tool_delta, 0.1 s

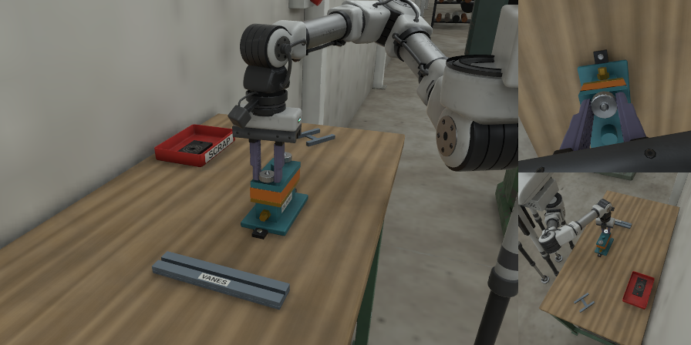R 9 329 678, 0 100 0, -95 0 31, 29. Base. Camera 1316, -1 43 90, 100 2 0

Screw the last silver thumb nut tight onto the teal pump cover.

R500500500500500501511 B500500500
